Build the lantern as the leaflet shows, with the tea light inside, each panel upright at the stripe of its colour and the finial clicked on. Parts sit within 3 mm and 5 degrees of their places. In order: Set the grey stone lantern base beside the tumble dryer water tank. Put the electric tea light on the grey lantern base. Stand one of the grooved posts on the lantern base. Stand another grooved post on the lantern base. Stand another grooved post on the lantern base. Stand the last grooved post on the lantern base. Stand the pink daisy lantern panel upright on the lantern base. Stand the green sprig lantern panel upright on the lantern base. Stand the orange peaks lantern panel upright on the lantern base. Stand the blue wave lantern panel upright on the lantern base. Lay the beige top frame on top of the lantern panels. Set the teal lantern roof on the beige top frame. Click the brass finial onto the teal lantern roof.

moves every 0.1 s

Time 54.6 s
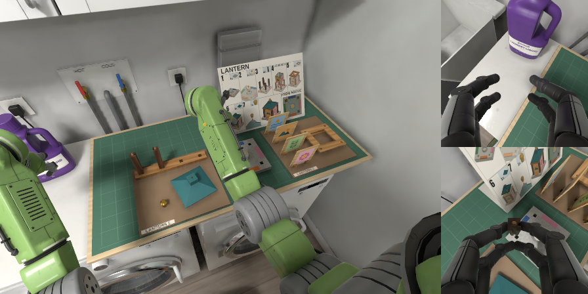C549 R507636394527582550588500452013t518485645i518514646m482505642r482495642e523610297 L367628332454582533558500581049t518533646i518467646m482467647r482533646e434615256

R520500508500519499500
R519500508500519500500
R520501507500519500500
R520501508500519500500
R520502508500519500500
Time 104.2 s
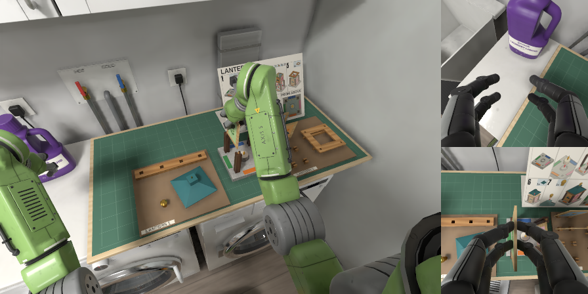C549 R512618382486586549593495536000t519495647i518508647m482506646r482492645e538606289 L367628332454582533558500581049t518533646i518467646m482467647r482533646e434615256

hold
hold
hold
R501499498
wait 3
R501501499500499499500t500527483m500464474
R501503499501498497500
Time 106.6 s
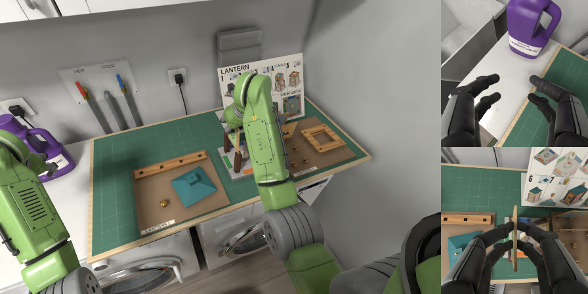C549 R512624383488586550592491538000t519495647i518508647m482506646r482492645e538609288 L367628332454582533558500581049t518533646i518467646m482467647r482533646e434615256

R502507495503499501500
R503513494505500502500
R503517494506501502500
R502526495
R501532497501500501500
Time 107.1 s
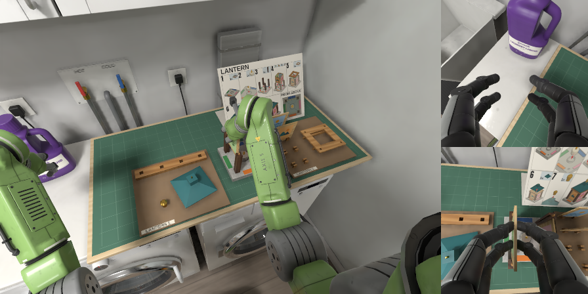C549 R513634381486582555592490537000t519495647i518508647m482506646r482492645e540617280 L367628332454582533558500582049t518533646i518467646m482467647r482533646e434615257

R501534499
R501532500
R501527499
R500519498
R501511498
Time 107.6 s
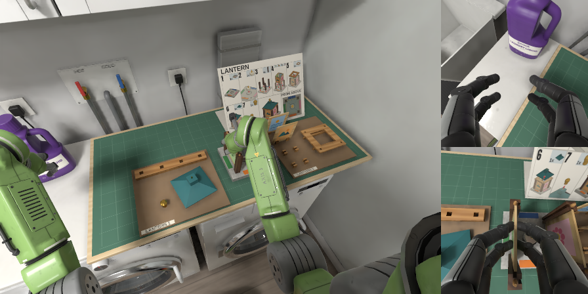C549 R513648381486582556592491537000t519495647i518508647m482506646r482492645e541624276 L367628332454582533558500581049t518533646i518467646m482467647r482533646e434615256

R501506498
hold
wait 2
R501499499t499521488i500470482m500471481r500528483
R501498499t500507496i500489495m500489495r500510495
Rt500499500i500501500m500501500r500499500
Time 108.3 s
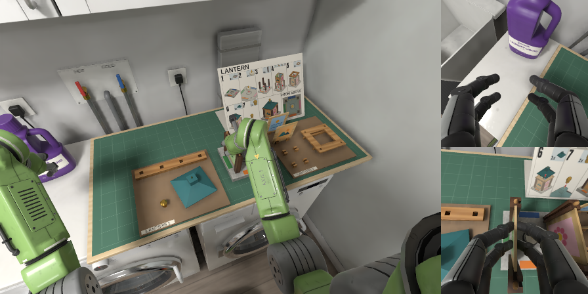C549 R513649381485582556592491537000t518495647i518509647m482506646r482492646e541624276 L367628332454582533558500581049t518533646i518467646m482467647r482533646e434615256

R501496499t500499500m500501500r500499500
R500492499t500499500i500501500m500501500r500499500
R500486499t500498499i500501499m500501499r500499499
R500478499500502500500t500493499i500505499m500505499r500495499
R501471499500505500500t500487499i500511499m500512499r500488500
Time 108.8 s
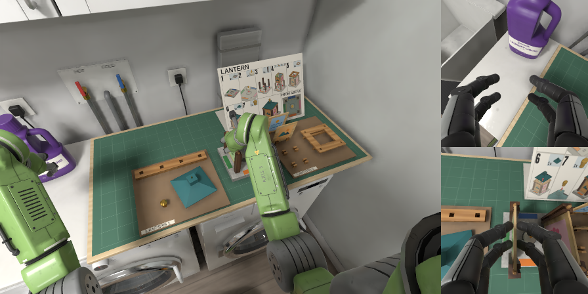C549 R513643381486582556593491536006t519490646i518512647m482509646r482489645e540622277 L367628332454582533558500581049t518533646i518467646m482467647r482533646e434615257

R501468499500510500500t500484500i500514500m500516500r500484501
R501468500500514501500t500489500i500510500r500488501
R504470502500517501500m500507501r500495501
R509473504499518501500
R515478507499518501500
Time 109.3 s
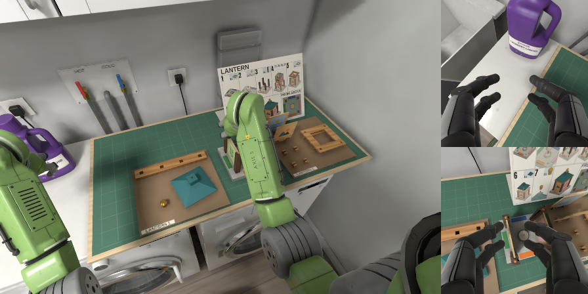C549 R515628382500582557599492512034t519475646i518525646m482525646r482474647e537615283 L367628332454582533558500581049t518533646i518467646m482467647r482533646e434615257

R519484510500518501500
R522490512500519501500
R525496512500519501500
R525501512501518500500
R525504513501518500500
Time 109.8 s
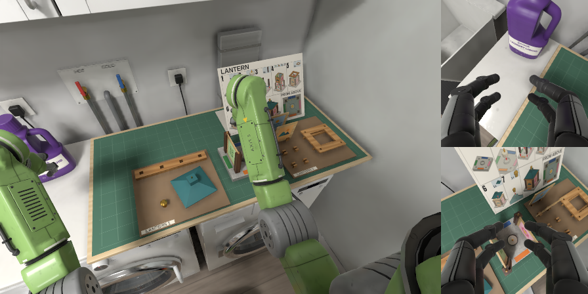C549 R527624388517582554597494478034t519475646i518525646m482525647r482475647e536610290 L367628332454582533558500581049t518533646i518467646m482467647r482533646e434615256

R525505513501518501500
R525506512501518501500
R525506512501518501500
R524506513501518501500
R525506513501518500500
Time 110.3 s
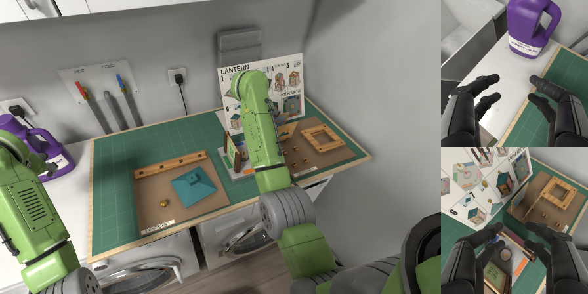C549 R541627396533582547584497446034t519475646i518525646m482525647r482475647e536608298 L367628332454582533558500581049t518533646i518467646m482467647r482533646e434615256

R525505513501518500500
R525505513501518501500
R524506512501518501500
R524506512501518500500
R524506513501518500500
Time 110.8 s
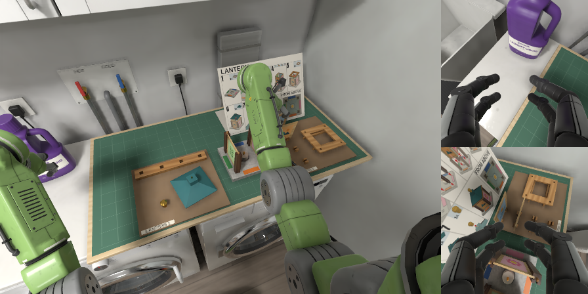C549 R554631403546582533561498421034t519475646i518525646m482525647r482475647e538603309 L367628332454582533558500581049t518533646i518467646m482467647r482533646e434615256

R524507513502518500500
R524508512502517501500
R523510511502513501500
R521511509501510500500
R515512506
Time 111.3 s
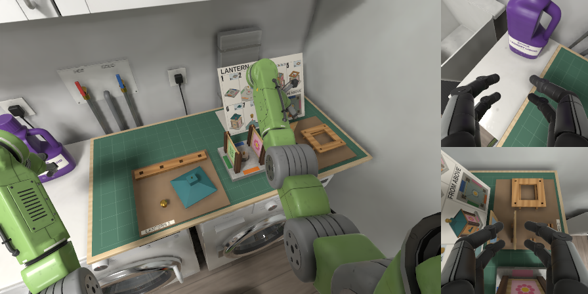C549 R567636409553582521537499407034t519475646i518525646m482525647r482475647e541596320 L367628332454582533558500581049t518533646i518467646m482467647r482533646e434615256

R508510503501502500500
R504507500
R502504499
hold
hold
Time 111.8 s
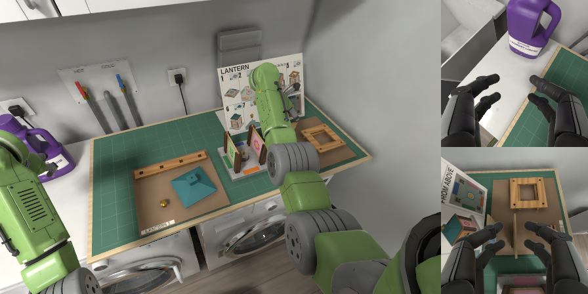C549 R569640410554582520535500406034t519475646i518525646m482525647r482475647e542597321 L367628332454582533558500581049t518533646i518467646m482467647r482533646e434615256

hold
R500505498499499500500t500504501i500496501m500495500r500505500
R500512498498499499500
R501519498497499499500t500504500i500496500
R503523499t500505499i500492498m500492498r500508498
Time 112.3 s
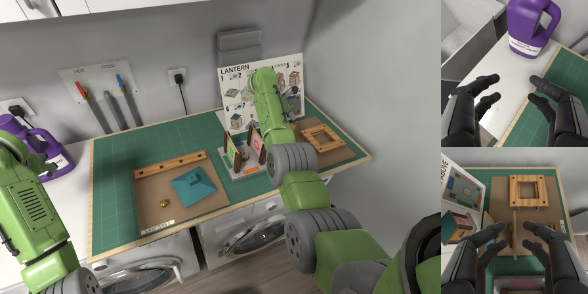C549 R569645410554582518536497407027t519479647i518521647m482521647r482479647e542598321 L367628332454582533558500581049t518533646i518467646m482467647r482533646e434615256

R504520500499500500500t500501500i500499500m500499500r500501500
R503515499
R502508499m500503501
R501504499i500501500
hold
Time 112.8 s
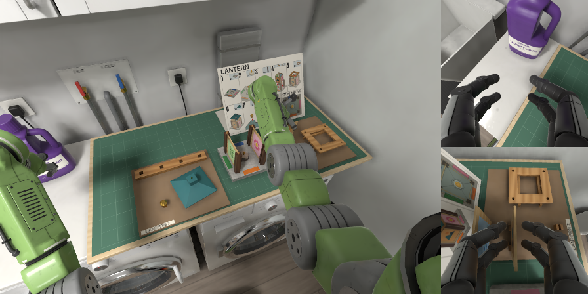C549 R570652410555582517536496407024t519480647i518520647m482520647r482480647e542599322 L367628332454582533558500581049t518533646i518467646m482467647r482533646e434615256

hold
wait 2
Rt500506500i500495500m500495500r500505500
hold
Rt500506500i500495500m500495500r500506500
Rt500506500i500495500m500495500r500506500
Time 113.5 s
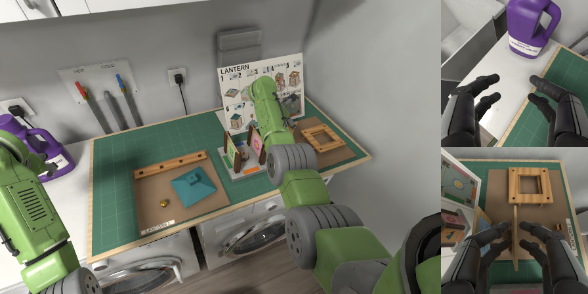C549 R570652411554582518536496407014t519486647i518516647m482515647r482485647e542599322 L367628332454582533558500581049t518533646i518467646m482467647r482533646e434615256

Rt500506500i500495500m500495500r500506500
Rt500506500i500495500m500495500r500506500
Rt500506500i500494500m500495500r500506500
Rt500505500i500494500m500495500r500506500
Rt500501499i500499499m500494499r500501499
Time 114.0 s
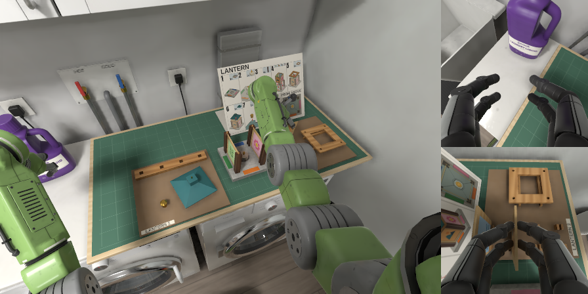C549 R570652411554582518536496407001t519493647i518511648m482509647r482491648e542599322 L367628332454582533558500581049t518533646i518467646m482467647r482533646e434615256

R501500498t500506496i500490495m500492496r500510495
Rt500517490i500475486m500478487r500524486
Rt500526485i500464477m500467478r500536476
Rt500527483i500462474m500465475r500538473
R500496498t500526484
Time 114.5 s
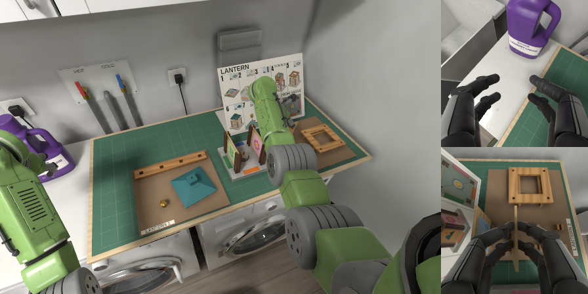C549 R570652410554582518536496407000t519496646i518509646m482507646r482493646e542600322 L367628332454582533558500581049t518533646i518467646m482467647r482533646e434615256

R500490498r500537474
R500482498
R500475498
R498468496
R495461494499500501500
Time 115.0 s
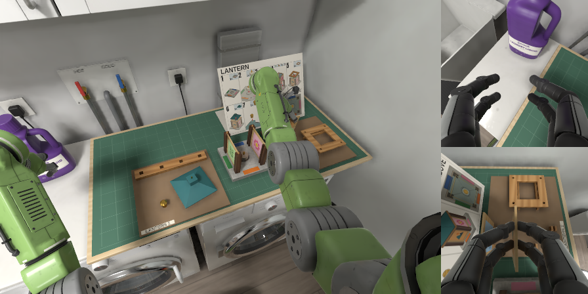C549 R570642410554582518536496407000t519496646i518509646m482507646r482494646e542597322 L367628332454582533558500582049t518533646i518467646m482467647r482533646e434615256

R490457489
R485457483499500501500
R478461477498500501500
R472467472498501501500
R469475469498501502500
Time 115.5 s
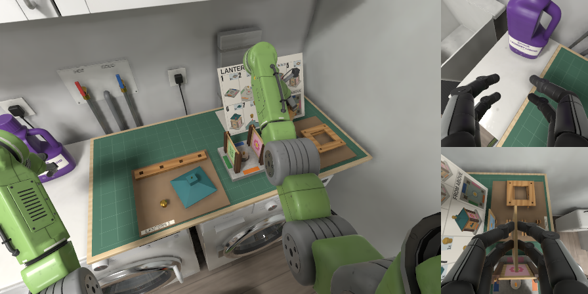C549 R560621401552583517537496407000t519496646i518509646m482507646r482494646e538590316 L367628332454582533558500582049t518533646i518467646m482467647r482533646e434615256

R466482467
R465486465498501501500
R465489464498501501500
R466491465498501502500
R467493468
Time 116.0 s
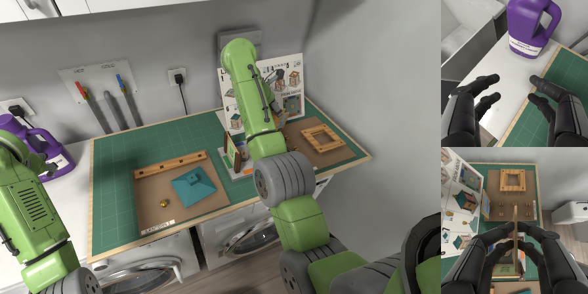C549 R542614383550585516537496407000t519496646i518509646m482507646r482494646e531588304 L367628332454582533558500582049t518533646i518467646m482467647r482533646e434615256

R472497473498501501500
R480503479
R488507486
R494510492
R498509496
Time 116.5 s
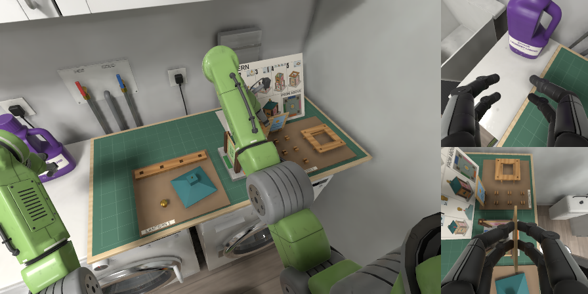C549 R532616374549586515536495407000t519496646i518509646m482507646r482494646e528588298 L367628332454582533558500581049t518533646i518467646m482467647r482533646e434615256

R500506498499500501500
R501503499
R501502499
R501502499
hold
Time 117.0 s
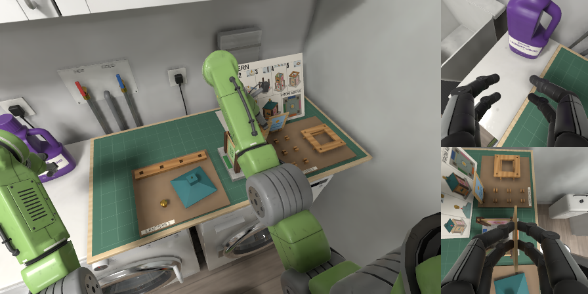C549 R531618374549586514536494407000t519496646i518509646m482507646r482494646e528589297 L367628332454582533558500581049t518533646i518467646m482467647r482533646e434615256

R501501499
hold
hold
hold
R501500499
R502502499499500499500
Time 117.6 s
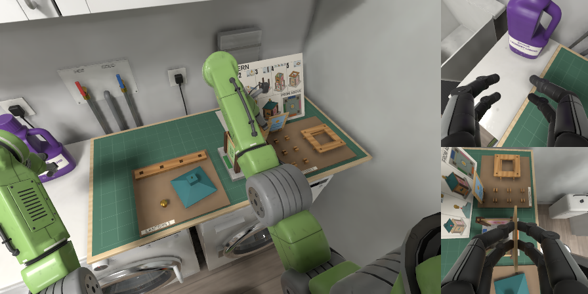C549 R531619374549586514536494407000t519496646i518509646m482507646r482494646e528590297 L367628332454582533558500581049t518533646i518467646m482467647r482533646e434615256

R502503500
R502504500499499499500
R502504500
R501504499
R501503499t500525485i500462474m500464475r500536476
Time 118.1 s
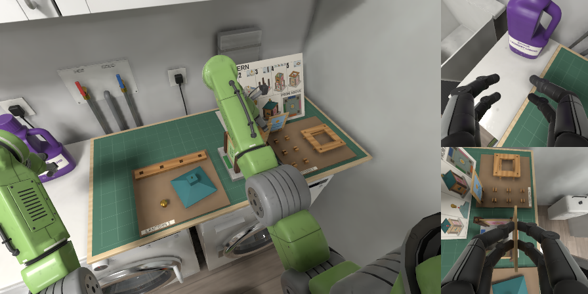C549 R532621374550586513537492407000t519496646i518509646m482507646r482494646e528591298 L367628332454582533558500581049t518533646i518467646m482467647r482533646e434615256

R501503499
R502504499
R503504499
R503503499
R502502499
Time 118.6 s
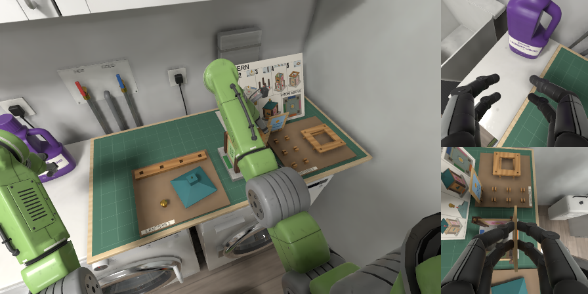C549 R532623375550586513537492407000t519496646i518509646m482507646r482494646e529593298 L367628332454582533558500581049t518533646i518467646m482467647r482533646e434615256

R501502499
R501503499
R501503499
R501501499
hold
hold
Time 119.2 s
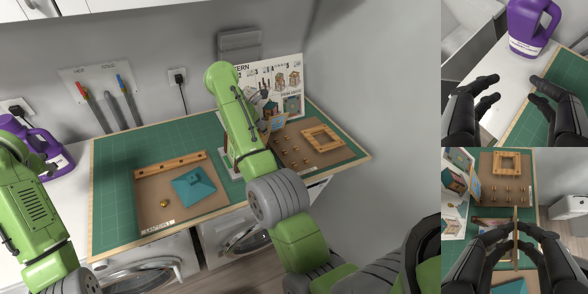C549 R532625375550586513537493407000t519496646i518509646m482507646r482494646e529594298 L367628332454582533558500581049t518533646i518467646m482467647r482533646e434615256

R499503498500500499500
R497507497501500497500
R496512497502500495500
R496517497502500495500
R498525498501500497500
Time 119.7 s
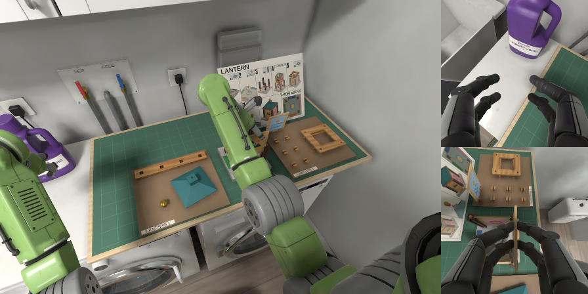C549 R531631374555582515536492407000t519496646i518509646m482507646r482494646e527598297 L367628332454582533558500581049t518533646i518467646m482467647r482533646e434615256

R499532498501500499500
R501534499
R501532499
R501526499
R501519498
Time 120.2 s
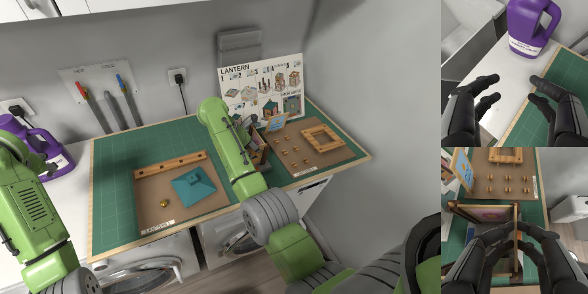C549 R530647374556582515536492407000t519496646i518509646m482507646r482494646e527609295 L367628332454582533558500581049t518533646i518467646m482467647r482533646e434615256

R501511499
R501506499
hold
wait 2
Rt500519489i500470482m500472483r500529483
R502500499t500507497i500489496m500489496r500511496
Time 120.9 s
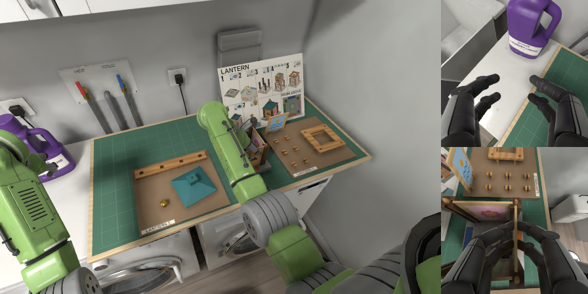C549 R530650374556582515536493407000t519496646i518509646m482507646r482493646e527611295 L367628332454582533558500581049t518533646i518467646m482467647r482533646e434615257

Rt500499500i500501500m500501500r500499500
R502499499t500499500i500501500
R502494499t500499499i500501499m500501499r500499499
R502487499t500498499i500501499m500501499r500498499
R501478499t500494500i500505500m500505500r500495500
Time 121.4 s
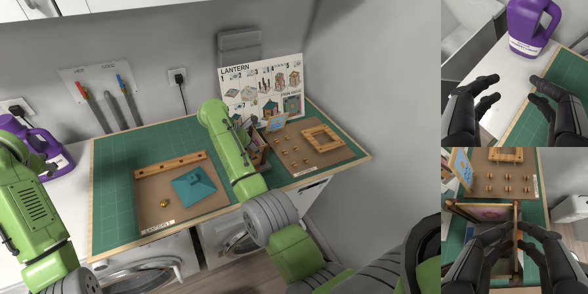C549 R531647374556582515536492407003t519492646i518512646m482510646r482491646e527609295 L367628332454582533558500581049t518533646i518467646m482467647r482533646e434615256

R501471499t500487500i500511500m500513500r500488500
R500469499m500511500
R500471499t500492500i500505500m500507500
R501477499
R502485499
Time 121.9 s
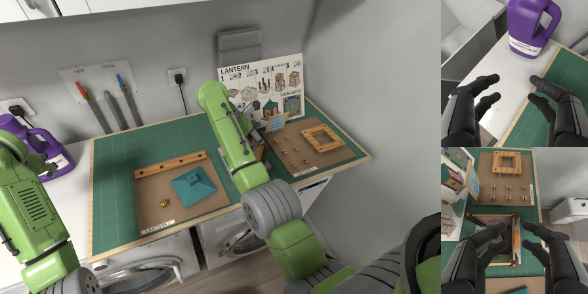C549 R530633374555582515537492407026t519479646i518521646m482521646r482479646e527601296 L367628332454582533558500581049t518533646i518467646m482467647r482533646e434615256

R501493499
R501498499
R501500499
hold
hold
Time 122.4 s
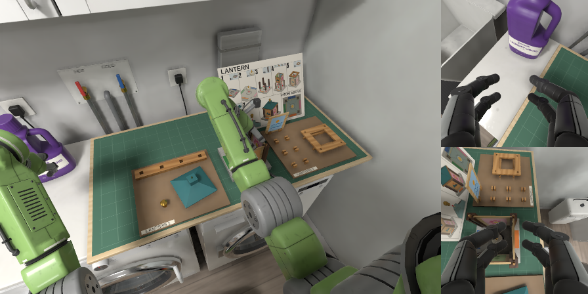C549 R531631374556582515536492407026t519479646i518521646m482521646r482479646e527600296 L367628332454582533558500581049t518533646i518467646m482467647r482533646e434615256

hold
B500496504
B501485514
B503469528
B504456539
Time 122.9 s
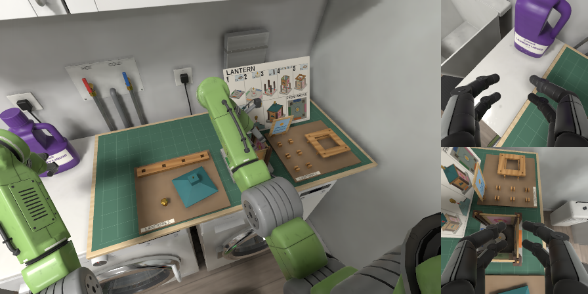C549 R532631374556581515536492407026t519479646i518521646m482521646r482479646e529600296 L369629333454582533558499582049t518533646i518467646m482467647r482533646e436615258

B504450545
B504451544
B504458537
B503471526
B501488512
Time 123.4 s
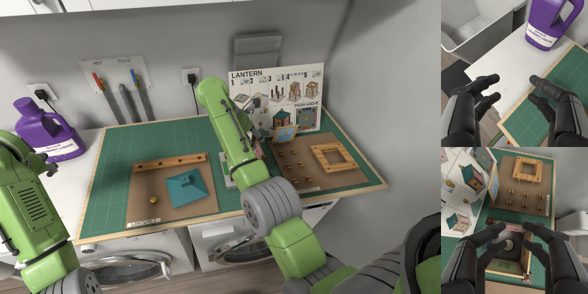C549 R529632374555582515536492407026t519479646i518521646m482521646r482479646e523600296 L366627332453582533558500581049t518533646i518467646m482467647r482533646e430615256

hold
hold
hold
hold
hold
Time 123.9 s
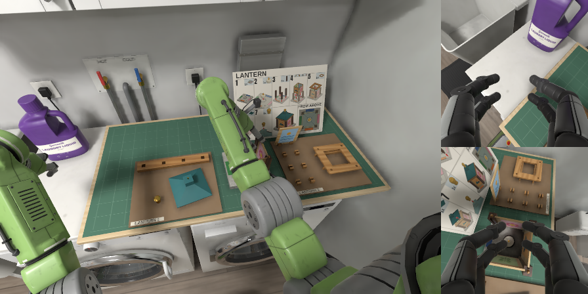C549 R531631374556582515536492407026t519479646i518521646m482521646r482479646e527600297 L368628332454582533558500581049t518533646i518467646m482467647r482533646e435615257

hold
hold
hold
hold
R505499502t500496500i500504500m500504500r500496500
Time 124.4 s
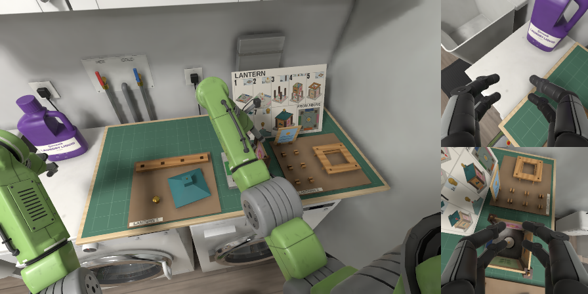C549 R531631374556582515536492407026t519479646i518521646m482521646r482479646e527600296 L367628332454582533558500581049t518533646i518467646m482467647r482533646e435615256

R512500507
R519501513501502501500
R524502519501504501500
R530501525502505500500
R535501528503505500500
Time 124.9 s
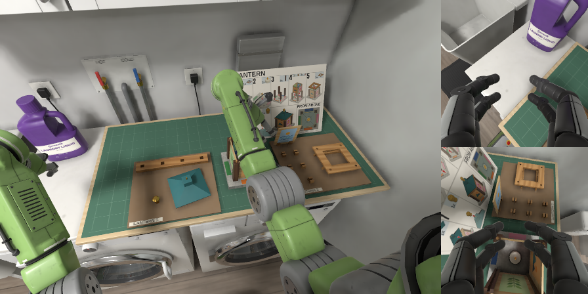C549 R542632384556582513531494405034t519475646i518525646m482525646r482475646e530599303 L367628332454582533558500581049t518533646i518467646m482467647r482533646e434615256

R538502530503506501500
R540502532503506501500
R541502533504506501500
R539504530504506501500
R533507525503504501500
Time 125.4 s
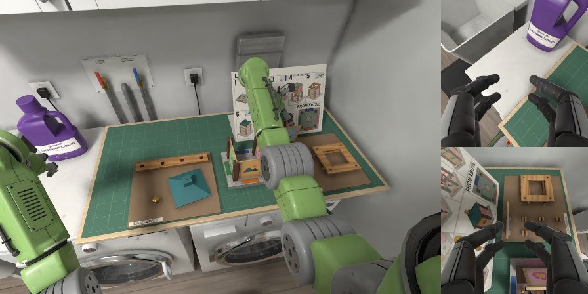C549 R563634401556582509519498402034t519475646i518525646m482525646r482475646e537595318 L367628332454582533558500581049t518533646i518467646m482467647r482533646e434615256

R525509519503503500500
R515509511
R508509504
R504507500
R502504499
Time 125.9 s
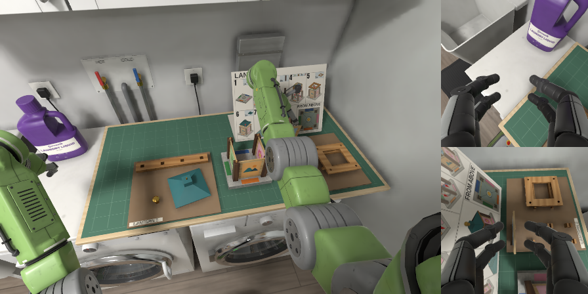C549 R569639406557582510517500401034t519475646i518525646m482525646r482475646e541594323 L367628332454582533558500581049t518533646i518467646m482467647r482533646e434615256

hold
hold
hold
R502506499499500500500t500504500i500495500m500496500r500504500
R504512500498499500500
R505519500498499500500t500504500r500504500
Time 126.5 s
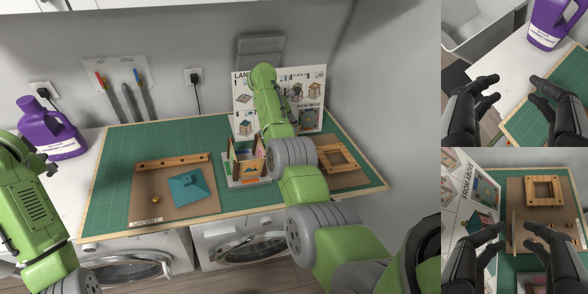C549 R570642406557582509518498402028t519478646i518522646m482522646r482477646e541595323 L367628332454582533558500581049t518533646i518467646m482467647r482533646e434615256

R505523500498499500500i500496499m500497500r500504499
R505522500t500507498i500489496m500489497r500511497
R504515500t500501500i500498500m500499500r500501500
R502508499t500505499i500494499m500494499r500506499
R501504498t500497501i500506502m500505502r500495502
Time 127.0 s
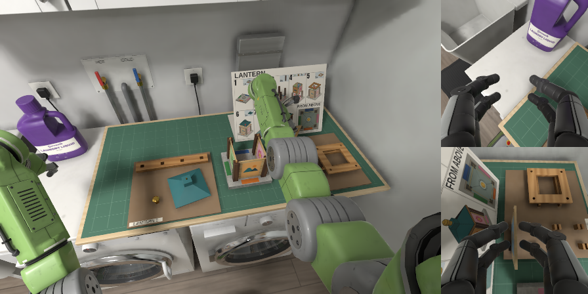C549 R572652406557582507518496402016t519483646i518515645m482516645r482484645e542597324 L367628332454582533558500581049t518533646i518467646m482467647r482533646e434615256

hold
hold
hold
hold
Rt500502500i500498500m500497500r500503500
Rt500504500i500496500m500495500r500505500
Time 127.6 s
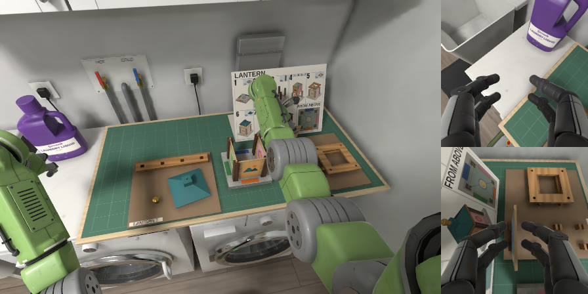C549 R572652407557582508519496402022t519481646i518519646m482519647r482481647e542597324 L367628332454582533558500581049t518533646i518467646m482467647r482533646e434615256

Rr500505500
Rt500504500i500496500m500495500r500505500
Rt500504500i500496500m500495500r500505500
Rt500504500i500496500m500495500r500505500
Rt500504500i500496500m500495500r500505500
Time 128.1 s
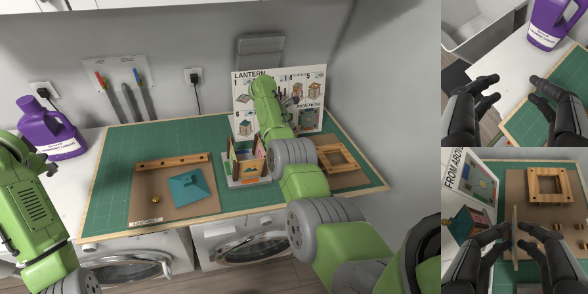C549 R572652407557582508519496402009t519488646i518513646m482511647r482489647e542597324 L367628332454582533558500581049t518533646i518467646m482467647r482533646e434615256

Rt500504500i500496500m500495500r500505500
Rt500504500i500496500m500495500r500505500
Rt500504501i500495500m500495500r500501500
Rt500504500i500501500m500500499
Ri500499500m500498499r500503499
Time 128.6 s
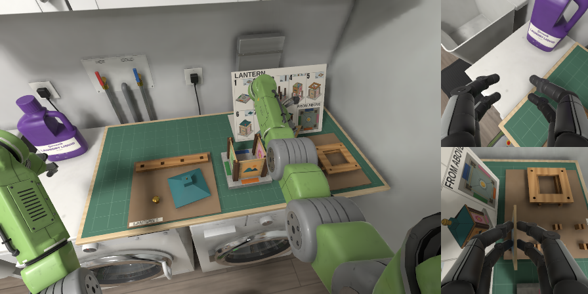C549 R572652407557582508519496402002t519493647i518511647m482508647r482490648e542597324 L367628332454582533558500581049t518533646i518467646m482467647r482533646e434615256

Rt500509495i500484493m500483492r500519492
Rt500518489i500469482m500469482r500532481
Rt500524484i500461473m500461472r500539472
R500498498i500463474m500462473
R500492498r500538473
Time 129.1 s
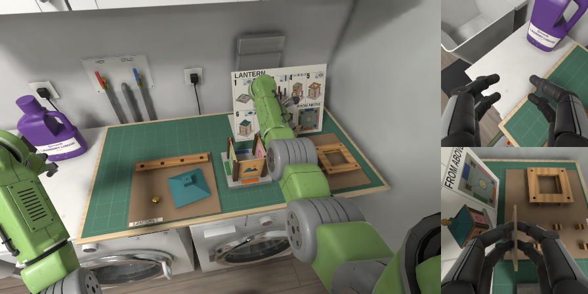C549 R572652406557582508519496402000t519495645i518508646m482506646r482493646e542597324 L367628332454582533558500581049t518533646i518467646m482467647r482533646e434615256

R500485498
R500477498
R499468497
R494459496499500501500
R488454494
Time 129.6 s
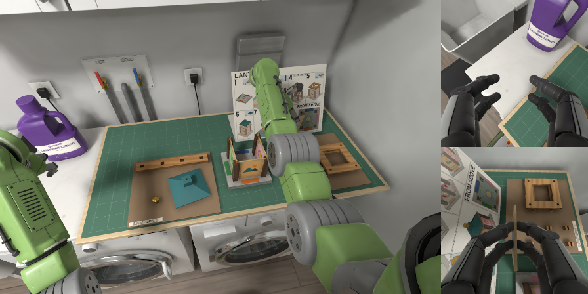C549 R570636406556583508519496402000t519495645i518508646m482506646r482493646e542592324 L367628332454582533558500582049t518533646i518467646m482467647r482533646e434615256

R479453490499501502500
R471458487499501502500
R462465484499500502500
R456473482498501502500
R453481480498501502500
